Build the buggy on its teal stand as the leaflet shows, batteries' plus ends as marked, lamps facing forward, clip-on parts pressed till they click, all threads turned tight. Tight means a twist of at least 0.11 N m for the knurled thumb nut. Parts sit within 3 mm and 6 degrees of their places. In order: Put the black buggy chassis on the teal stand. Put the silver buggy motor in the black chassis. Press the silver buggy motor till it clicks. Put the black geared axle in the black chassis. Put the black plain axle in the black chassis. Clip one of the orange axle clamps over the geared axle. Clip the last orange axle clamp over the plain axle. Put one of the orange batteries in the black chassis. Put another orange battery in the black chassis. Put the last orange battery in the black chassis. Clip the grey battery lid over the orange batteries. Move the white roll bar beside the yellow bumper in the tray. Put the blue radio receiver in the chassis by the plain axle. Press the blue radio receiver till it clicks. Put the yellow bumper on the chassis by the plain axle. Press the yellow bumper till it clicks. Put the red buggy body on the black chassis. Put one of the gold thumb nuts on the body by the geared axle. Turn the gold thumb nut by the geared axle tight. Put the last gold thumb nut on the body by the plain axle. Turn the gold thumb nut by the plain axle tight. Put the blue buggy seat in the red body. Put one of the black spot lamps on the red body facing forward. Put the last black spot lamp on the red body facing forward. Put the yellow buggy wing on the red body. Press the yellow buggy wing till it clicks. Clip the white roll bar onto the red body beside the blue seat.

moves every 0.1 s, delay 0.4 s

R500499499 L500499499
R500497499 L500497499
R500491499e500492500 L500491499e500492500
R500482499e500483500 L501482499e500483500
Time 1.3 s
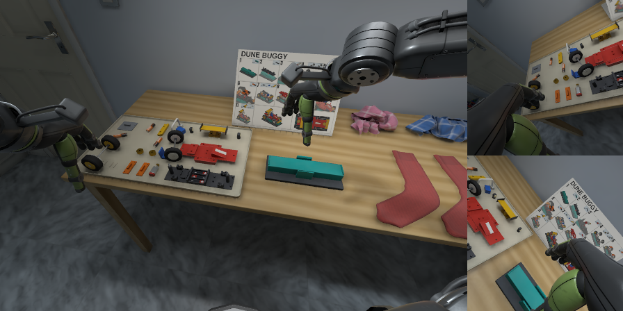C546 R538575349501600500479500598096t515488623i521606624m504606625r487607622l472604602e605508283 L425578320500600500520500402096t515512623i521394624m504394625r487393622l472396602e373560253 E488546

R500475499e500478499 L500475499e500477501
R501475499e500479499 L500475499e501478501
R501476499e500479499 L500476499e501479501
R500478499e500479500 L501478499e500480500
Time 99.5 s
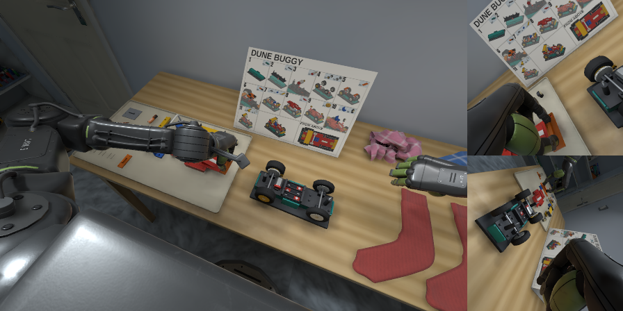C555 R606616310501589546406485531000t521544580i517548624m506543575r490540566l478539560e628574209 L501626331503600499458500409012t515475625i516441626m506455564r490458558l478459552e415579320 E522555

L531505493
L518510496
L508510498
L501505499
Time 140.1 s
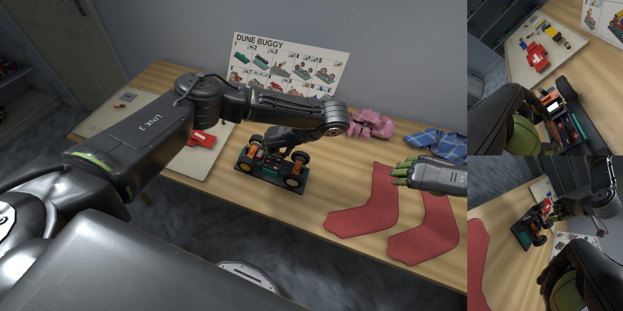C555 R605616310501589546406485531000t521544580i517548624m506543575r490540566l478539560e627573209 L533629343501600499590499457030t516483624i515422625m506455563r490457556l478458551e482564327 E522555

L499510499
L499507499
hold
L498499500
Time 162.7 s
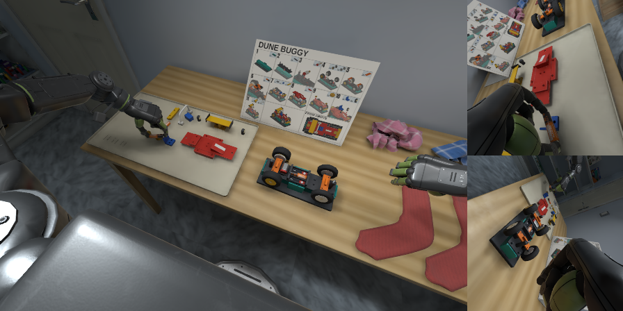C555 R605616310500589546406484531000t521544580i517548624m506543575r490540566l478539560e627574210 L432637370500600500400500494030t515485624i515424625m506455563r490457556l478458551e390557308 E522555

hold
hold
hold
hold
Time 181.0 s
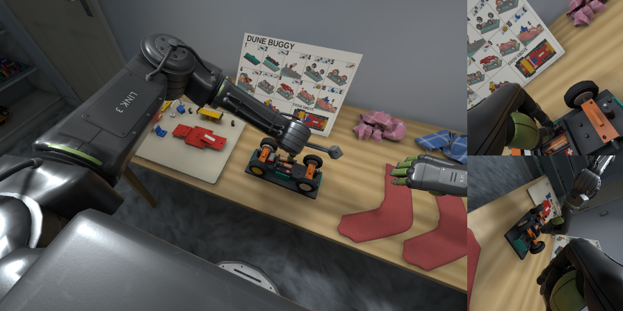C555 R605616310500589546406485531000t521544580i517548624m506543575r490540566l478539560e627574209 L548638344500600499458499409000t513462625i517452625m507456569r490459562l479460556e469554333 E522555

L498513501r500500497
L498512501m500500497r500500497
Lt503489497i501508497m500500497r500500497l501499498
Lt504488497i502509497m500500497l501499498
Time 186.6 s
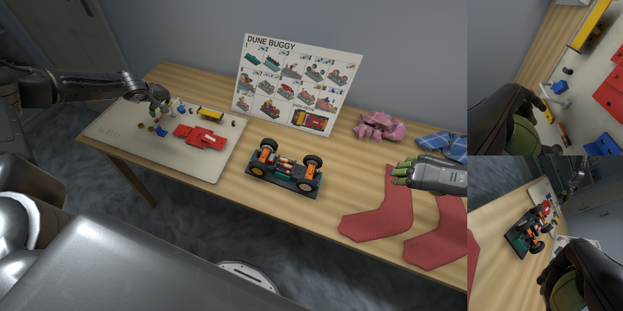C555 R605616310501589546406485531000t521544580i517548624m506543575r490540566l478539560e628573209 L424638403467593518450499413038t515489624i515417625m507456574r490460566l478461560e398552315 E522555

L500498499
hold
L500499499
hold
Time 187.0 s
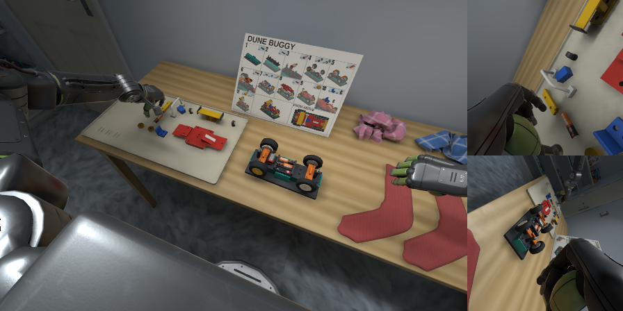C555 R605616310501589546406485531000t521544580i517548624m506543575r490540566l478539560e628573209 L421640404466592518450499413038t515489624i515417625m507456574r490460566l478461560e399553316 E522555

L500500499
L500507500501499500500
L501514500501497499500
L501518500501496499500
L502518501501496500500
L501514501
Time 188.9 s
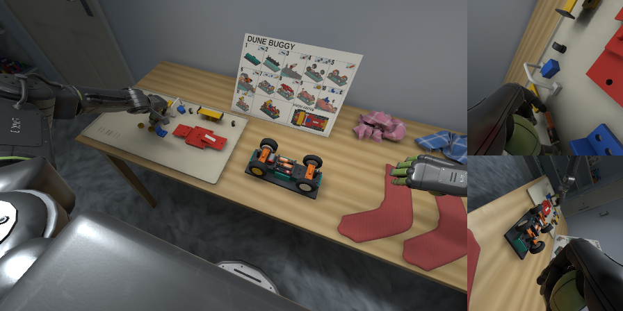C555 R605616310501589546406485531000t521544580i517548624m506543575r490540566l478539560e628574209 L422652405465592518455500411033t514486624i515420625m507456574r490460566l478461560e404561319 E522555

Lt501494499i501506499m500500498r500500499l501500499
Lt501491499i501508499m500500497r500500497l501500497
Lm500500497
L500498499t501491499i501509499m500500497r500500497
L500496499m500500497r500500497l501500497
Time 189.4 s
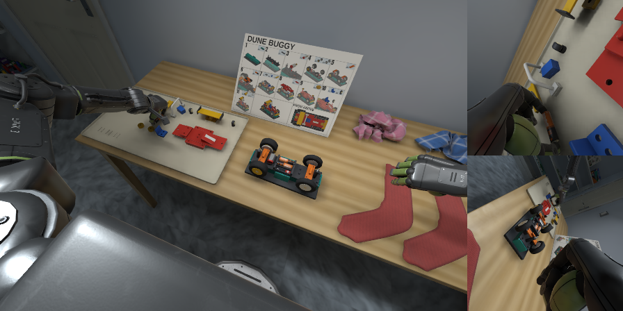C555 R605616310501589546406485531000t521544580i517548624m506543575r490540566l478539560e628574209 L422651405465592518455500411031t514485624i515423625m507456574r490460566l479461560e404561319 E522555

L500491499m500500497
L500486499m500500497r500500497
L500480499m500500497r500499497l500500498
L500476499
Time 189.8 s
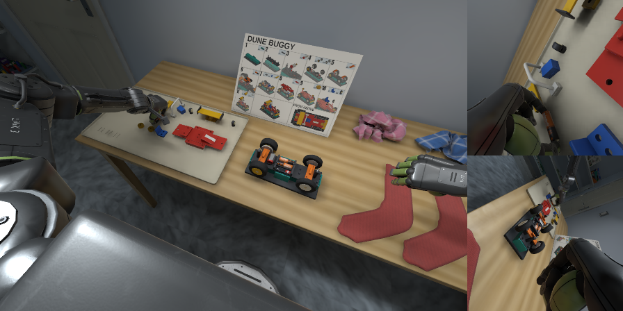C555 R605616310501589546406485531000t521544580i517548624m506543575r490540566l478539560e628574209 L422651405465592517455500411029t515484624i515424625m507456570r490460562l479461556e404561319 E522555

L500480498m500500497r500499498l500499498
L500489498
Lm500499498r500499498
hold
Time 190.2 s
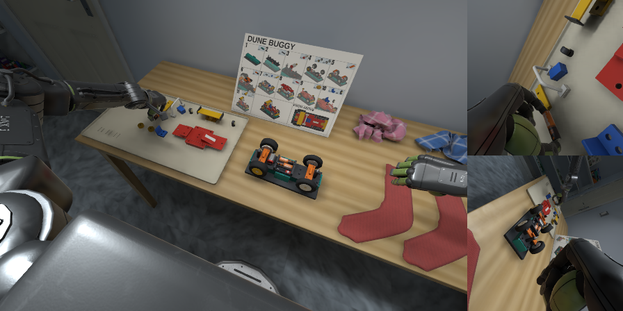C555 R605616310501589546406485531000t521544580i517548624m506543575r490540566l478539560e628573209 L422644405465592518455500411029t515484624i515424625m507456566r490459559l479461553e401557317 E522555

Lm500499499l500499499
L500499499r499499499
hold
L501499499
hold
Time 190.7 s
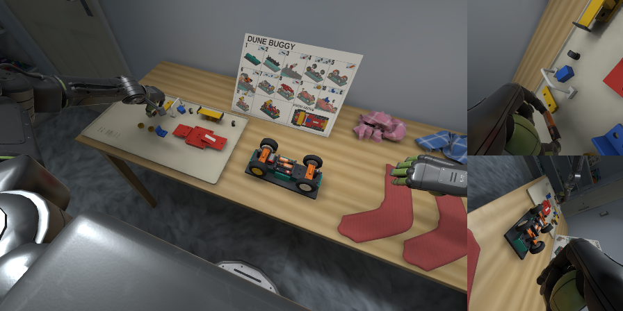C555 R605616310501589546406485531000t521544580i517548624m506543575r490540566l478539560e628574209 L422641405465592517455500411030t515484624i515424625m507455563r490458556l478459551e400556316 E522555

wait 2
L512495492500496499500
L525491485499491497500
L536489480499487497500
L541490477499484497500e508498507
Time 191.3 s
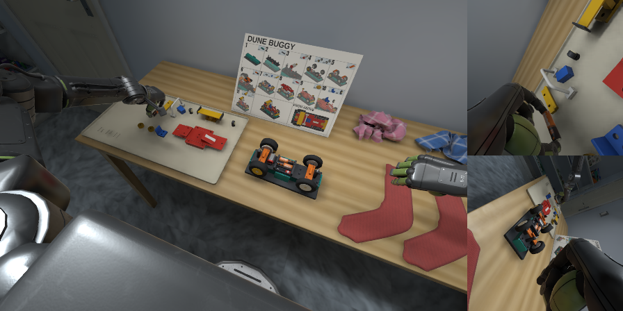C555 R605616310501589546406485531000t521544580i517548624m506543575r490540566l478539560e628573209 L422641405465592517456500410030t515484624i515424625m507455563r490458556l478459551e400556316 E522555

L545490475499483496500e512496510
L544490475498484496500e516499512
L544491475498484496500e518499513
L544492475499483495500e522500515
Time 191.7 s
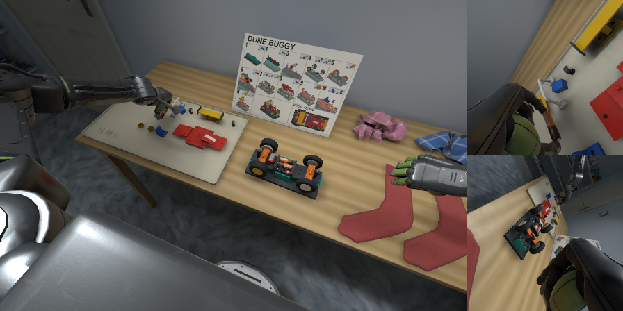C555 R605615310501589546406485531000t521544580i517548624m506543575r490540566l478539560e628573209 L438637396467594509475501403030t515484624i515424625m507455563r490458556l478459551e401555317 E522555

L544492474500483496500e524503515
L544490474500483496500e528500516
L544492473500484496500
L544492474500484496500
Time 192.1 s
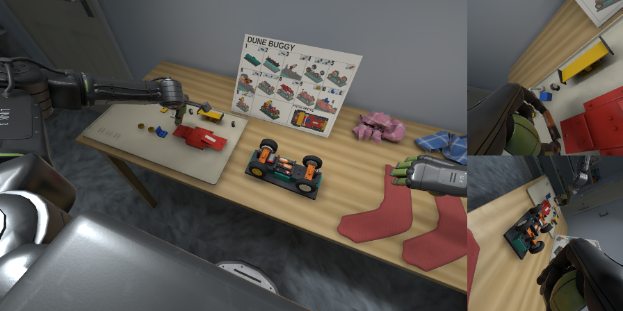C555 R605616310501589546406485531000t521544580i517548624m506543575r490540566l478539560e628574209 L457634385473596500499500400030t515484624i515424625m507455563r490458556l478459551e408555322 E522555

L543492474500483496500
L543492475500483496500e539504513
L543493474501484496500e540504511
L544493474501484496500e543505509
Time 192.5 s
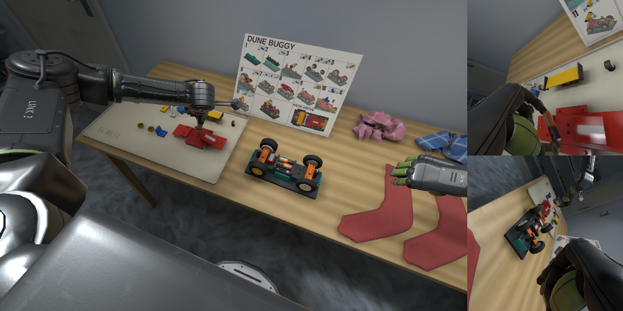C555 R605616310501589546406485531000t521544580i517548624m506543575r490540566l478539560e628573209 L474631375478598496520500402030t515484624i515424625m507455563r490458556l478459551e420556329 E522555

L543494474501483496500
L543493474502483496500
R499499499 L543494474502484496500e546504501
L543494474502484496500e550492500
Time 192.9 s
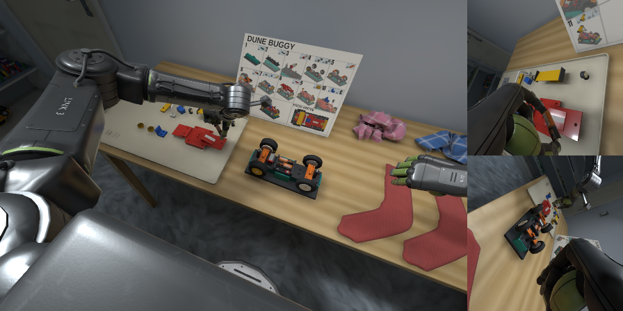C555 R605616310501589546406485531000t521544580i517548624m506543575r490540566l478539560e628573209 L493629364486599492543499410030t515484624i515424625m507455563r490458556l478459551e437558333 E522555

L543494474503483496500e552495496
L543495473503483497500e549505491
L543495474503484497500e547506488
L541498474503485497500
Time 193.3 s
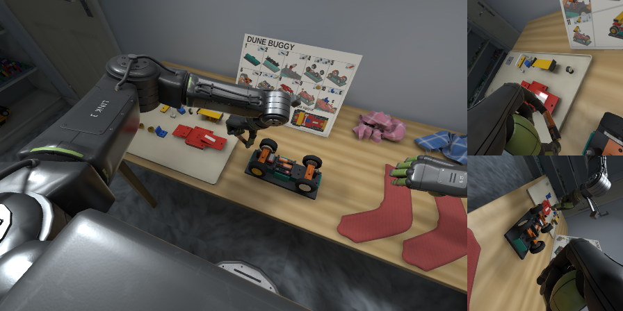C555 R605616310501589546406485531000t521544580i517548624m506543575r490540566l478539560e628573209 L512626353493600493564499423030t515484624i515424625m507455563r490458556l478459551e457559334 E522555

L537499476503486497500
L531500480502488497500
L519506488501492498500
L510511493501495499500
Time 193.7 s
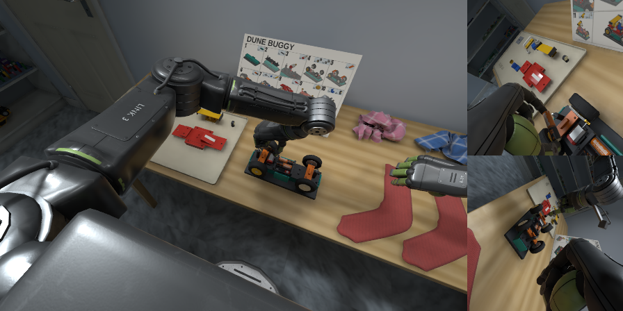C555 R605615310501589546406485531000t521544580i517548624m506543575r490540566l478539560e627573209 L533624340499600497582499443030t515484624i515424625m507455563r490458556l478459551e477561329 E522555

L503508497
hold
hold
hold
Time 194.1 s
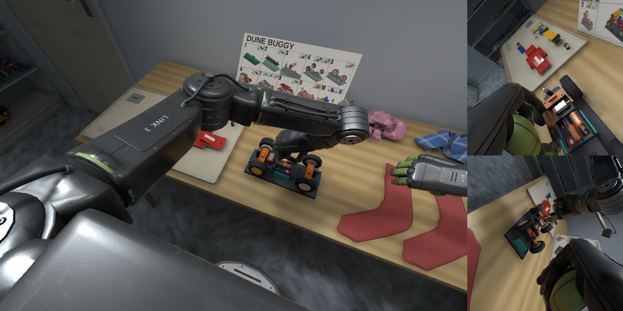C555 R605615310501589546406485531000t521544580i517548624m506543575r490540566l478539560e627573209 L541627336501600499588498452030t515484624i515424625m507455563r490458556l478459551e488565324 E522555

hold
L498499500t499492499i501509499r500499500l500499499
hold
hold
hold
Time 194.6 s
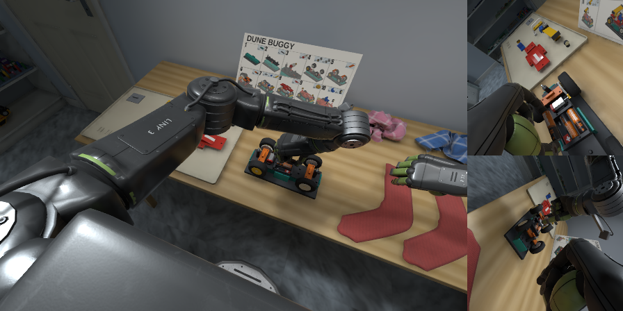C555 R605615310501589546406485531000t521544580i517548624m506543575r490540566l478539560e627573209 L541628335502600499588498452030t515484624i515424625m507455563r490458556l478459551e488565324 E522555

L497499498500499501500
L496499497
L497504497
L498509499t502492499
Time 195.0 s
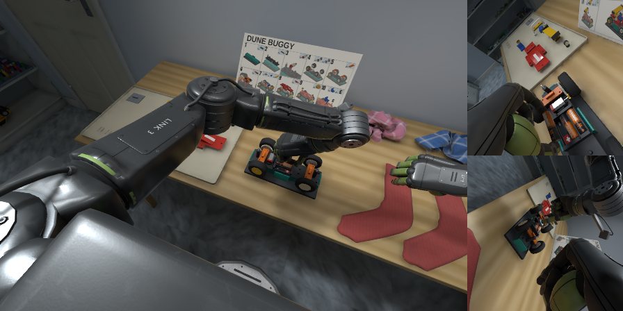C555 R605615310501589546406485531000t521544580i517548624m506543575r490540566l478539560e627573209 L541628336502600499588498452029t514484624i515424625m507455563r490457556l478458551e488565324 E522555

L499512500
L499512499
L498511499
L498508499
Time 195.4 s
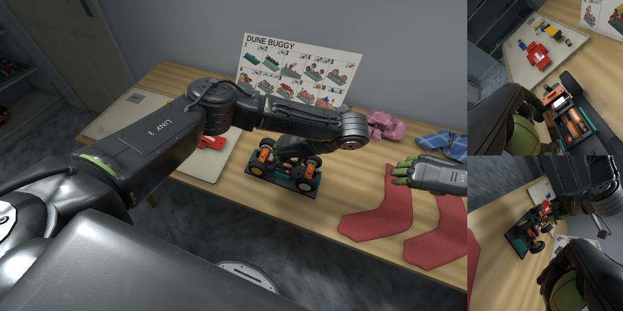C555 R605615310501589546406485531000t521544580i517548624m506543575r490540566l478539560e627573209 L540630335501600499588499453029t514484624i515424625m507455563r490457556l478458551e488567323 E522555

L499504500
hold
hold
hold
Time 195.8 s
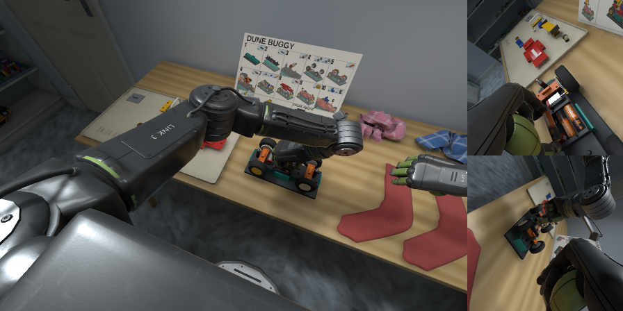C555 R605615310501589546406485531000t521544580i517548624m506543575r490540566l478539560e627573209 L540636335501600499588499453030t515484624i515424625m507455563r490457556l478458551e488570322 E522555

L498500498499501500500
L497501497499502499500
L497503497e501500500
L498504499
L498503500
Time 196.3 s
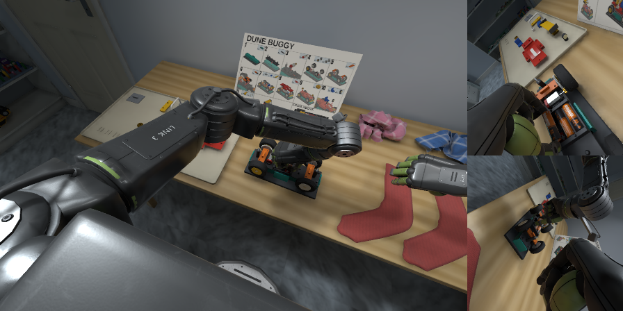C555 R605615310501589546406485531000t521544580i517548624m506543575r490540566l478539560e627573209 L540636335501600498588498452030t515484624i515424625m507455563r490457556l478458551e488570322 E522555

L498502500
hold
Lt500493499i501506499e501506498
Lt500498500i500502500
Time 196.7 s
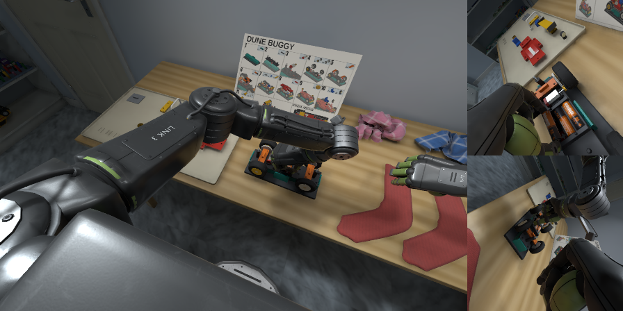C555 R605616310501589546406485531000t521544580i517548624m506543575r490540566l478539560e627573209 L540638334501600498587498452030t515484624i515424625m507455563r490457556l478458551e488571323 E522555

Lt500501500i500499500
Lt500503500i500497500
L498501499t500504500i500494500
Lt500505500i500492500m500501505r500502503l500502504
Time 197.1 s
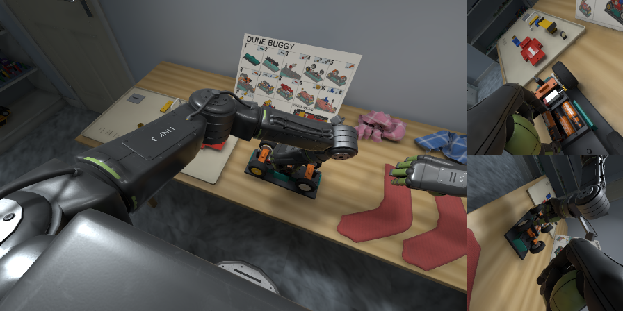C555 R605616310501589546406485531000t521544580i517548624m506543575r490540566l478539560e627574209 L540638335501600498587498451031t515485624i515424625m507455563r490457556l478458551e488572323 E522555

Lt500503500i500491501m500500506r500503504l500501503
Lt500501500i500490501m500500506r500502506l501502506
Li500497500m500500506l501501502
Li500501500r500500503l501502503
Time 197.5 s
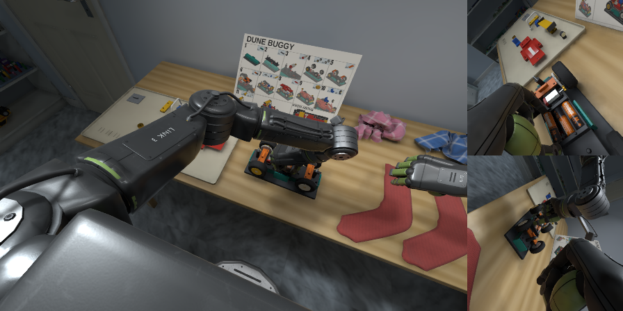C555 R605616310501589546406485531000t521544580i517548624m506543575r490540566l478539560e627574209 L540638334501600498587498451035t515489624i515422625m507455564r490457557l478458551e487572323 E522555

Lt501499500i500503500m500501504r500500502l501501503
Lr500500502
Lt501498500r500500502
L498498500r500500502l500500501
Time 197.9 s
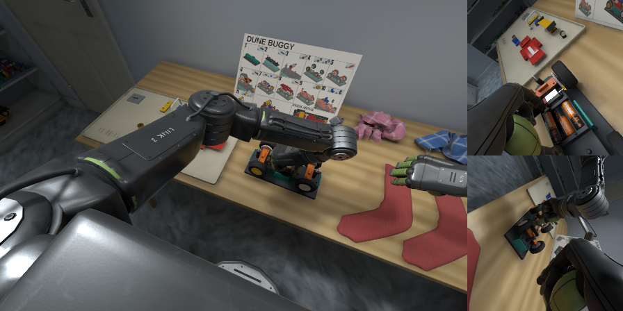C555 R605616310501589546406485531000t521544580i517548624m506543575r490540566l478539560e627573209 L540638334502600498587498451041t515491624i515415625m507456572r490460562l479461556e487572322 E522555

hold
L499494500
L499490499
L499488499t499500500
L499490499500501500500t499495500i500505500
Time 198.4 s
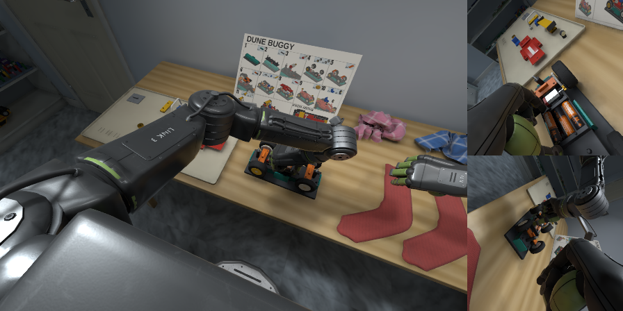C555 R605616310501589546406485531000t521544580i517548624m506543575r490540566l478539560e627573209 L540638334502600498587498452038t515490624i515417626m507456574r490460565l479462559e487572323 E522555

L499494500500507500500
L499498500500514500500
L499499500500518500500t500496500i500505500
L499498500500519500500i500505500
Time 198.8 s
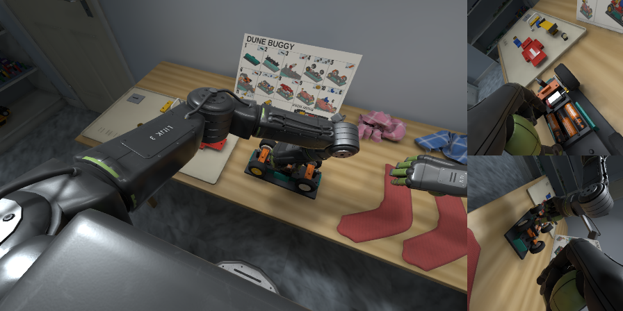C555 R605616310501589546406485531000t521544580i517548624m506543575r490540566l478539560e627573209 L540635334502600498587498451037t515489624i515417626m507456574r490460566l479462559e487570323 E522555

L499498500500518500500t500497500i500505500e492490506
L499499499500518499500t500497500i500506500
L499499499500518499500t500496500i500506500
L499499500501518500500t500496500i500506500
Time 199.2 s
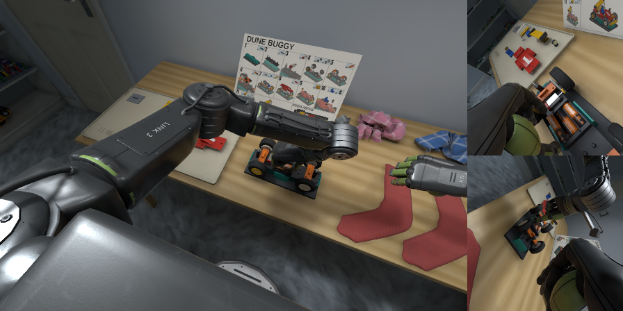C555 R605616310501589546406485531000t521544580i517548624m506543575r490540566l478539560e627573209 L540634335501600498573498432027t515483624i515424626m507456574r490460566l479462559e484568325 E522555

L499499500501518500500t500496500i500506500
L500498500500518500500t500496500i500506500
L500498500500518500500t500496500i500506500
L499499500500518499500t500496500i500506500
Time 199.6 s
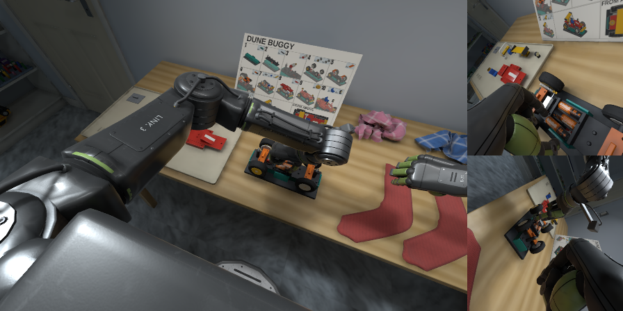C555 R605616310501589546406485531000t521544580i517548624m506543575r490540566l478539560e627573209 L540634335501600498555498417021t515480624i515430626m507456574r490460566l479462559e480565328 E522555

L499499499500518499500t500496500i500506500e489491505
L499499500500518500500t500496500i501506500
L499498500500518500500t500496500i501507500
L499499500500518499500t500495500i501507500
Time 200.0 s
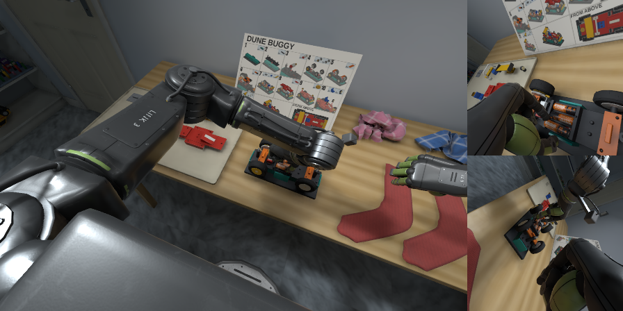C555 R605616310501589546406485531000t521544580i517548624m506543575r490540566l478539560e627573209 L540634335500600498531498405013t515475624i515437626m507456574r490460566l479462559e475563330 E522555

L499498499500518499500t500495500i501506499
L499499499500518500500t500495500
L499499500500518500500t500495500e490492503
L500499500500518499500t500495500
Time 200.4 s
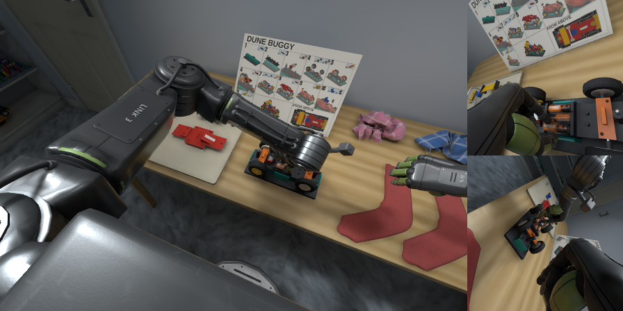C555 R605616310501589546406485531000t521544580i517548624m506543575r490540566l478539560e627573209 L540634335500600498504498400005t515471624i516444626m507456574r490460566l479462559e470559332 E522555

L499498500501518499500t500495500
L499499499500517499500t500495500
L499499500500511500500t500495500
Lt500498499
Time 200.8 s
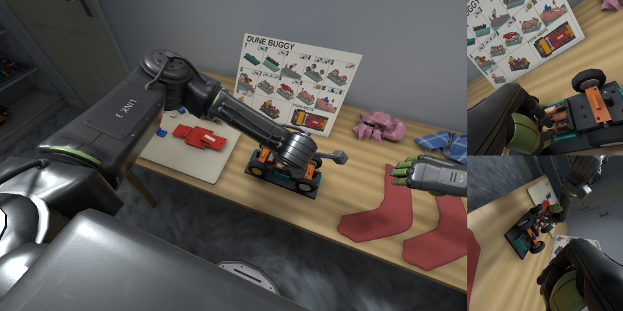C555 R605616310501589546406485531000t521544580i517548624m506543575r490540566l478539560e628573209 L541633335499600498477498403000t515465624i517449625m507456574r490460566l479462559e465556333 E522555

Lt501494498i501506498m500500499r500500499l500499499
Lt500495498i500505498m500500497r500500497l500499498
hold
L498503501500499499500m500500497r500500497l501500498
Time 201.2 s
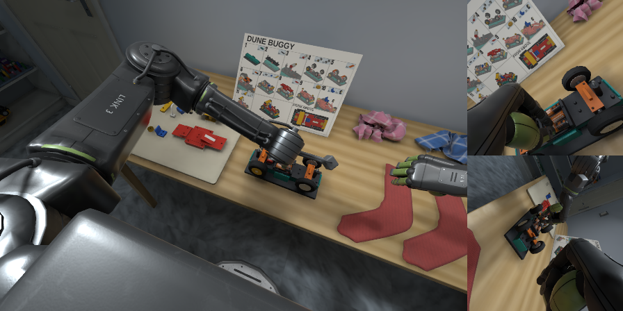C555 R605616310501589546406485531000t521544580i517548624m506543575r490540566l478539560e628573209 L541633335499600499458499409000t515460625i517448625m507456574r490460566l479462559e461555334 E522555

L498507502501499499500i501504499m500500497r500499498l501499498
L499508502r500499498
L499507500
L499507500t501494498i501506498
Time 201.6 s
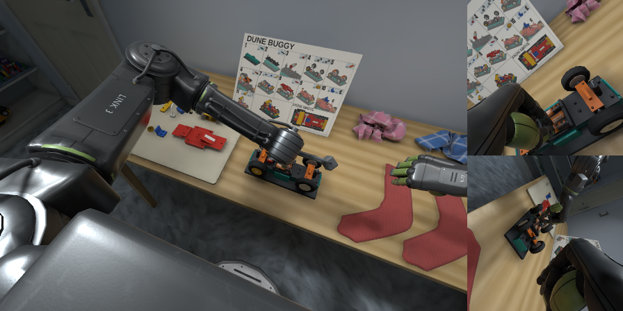C555 R605616310501589546406485531000t521544580i517548624m506543575r490540566l478539560e628573209 L541634335499600499458499409000t515460624i517449625m507456571r490460563l478461557e461556334 E522555

L498509500t502493498i501508498m500500499r500500499l500500499
L498510500m500500498r500499498l500500498
L498511499t502493498e503504499
L499513499m500499498r500499498
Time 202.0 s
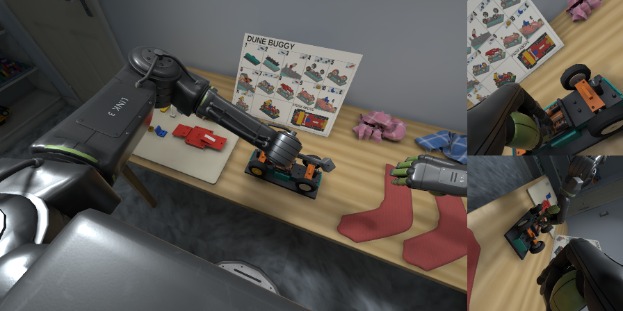C555 R605616310501589546406485531000t521544580i517548624m506543575r490540566l478539560e628573209 L541637336500600500459500409000t514460624i517449625m507456569r490459561l479460555e462558334 E522555

L499511499
hold
L497510499
hold
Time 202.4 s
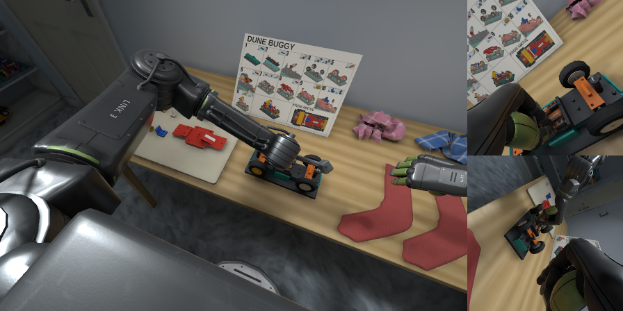C555 R605616310501589546406485531000t521544580i517548624m506543575r490540566l478539560e628574210 L541639337501600500459500409000t514460624i517450625m507456567r490458559l479460554e463559334 E522555

hold
L497512499
L496514499
L496515498
L495517498
hold
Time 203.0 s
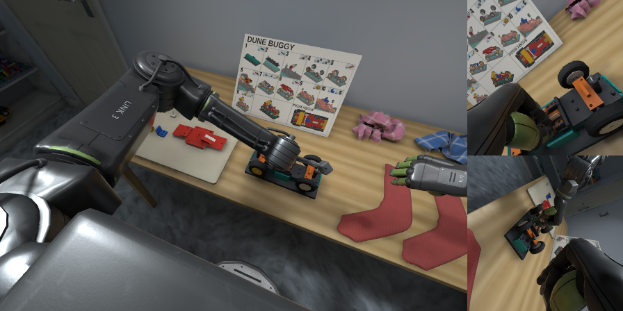C555 R605616310501589546406485531000t521544580i517548624m506543575r490540566l478539560e628574210 L542640337501600500459501409000t513460624i517450625m507455566r490458559l479460553e463560334 E522555

hold
L496513499
L497508499
L497504499
